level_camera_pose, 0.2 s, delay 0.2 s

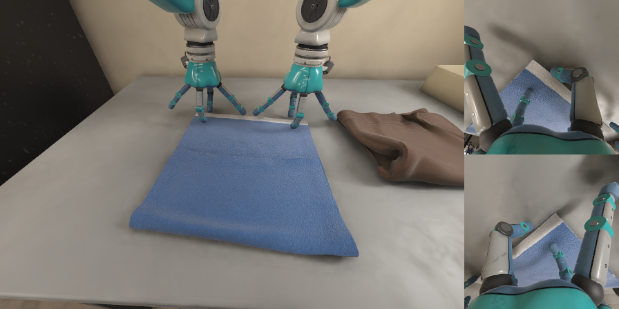R 153 228 378, -1 100 -4, -13 -4 -99, 40, tips 0 -27 123, 94 0 111, 0 27 123, -93 0 111. L -67 229 407, -1 100 -5, 15 5 99, 41, tips 0 27 123, 96 0 108, 0 -27 123, -96 0 109. Base. Head 0 43. Camera 1046, 0 68 73, 100 0 0
R538557345499600496487496401040t500500500i500500500m500500500r500500500 L483557352499600495515505599041t500500500i500500500m500500500r500500500 B500500500 E500500

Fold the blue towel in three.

R538558345499600496487496401040i503500497r497500497 L483558352499600495515505599041i499500501r501500500
